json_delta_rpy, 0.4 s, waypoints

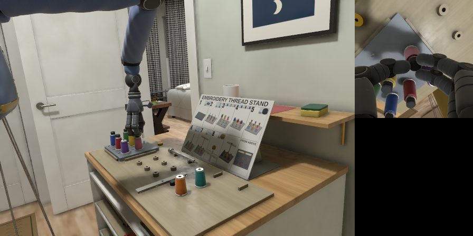R 632 24 105, -7 -10 -99, -60 -79 12, 8, tips 0 -18 159, 15 13 160, -15 14 160. Camera 344 -1099 422, 40 89 -21, 90 -42 -8

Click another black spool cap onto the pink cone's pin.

{"arm": {"position": {"x": -1.2, "y": -0.6, "z": -8.9}, "grip": 0.00, "thumb": {"thumb_x": 0.0, "thumb_y": 13.7, "thumb_z": -7.0}, "index": {"index_x": 0.0, "index_y": -13.0, "index_z": -8.0}, "middle": {"middle_x": 0.0, "middle_y": -14.0, "middle_z": -8.0}}}
